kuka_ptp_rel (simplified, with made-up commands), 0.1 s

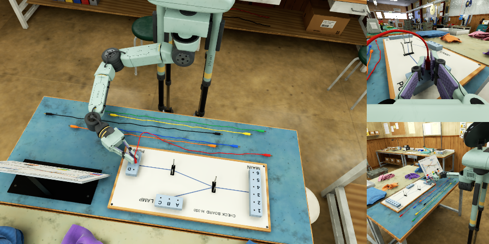R joints 88 79 -96 94 -15 50 -92, 765 -135 869, 54 84 -10, 84 -54 0, 10. Torso joints 589. Base. Camera 1247 90 1860, -58 -3 -82, -14 99 5

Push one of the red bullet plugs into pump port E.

PTP_REL {A1 -0.01, A2 0.05, A3 0.00, A4 -0.01, A5 -0.01, A6 0.03, A7 0.03}
GRIP(20.6)
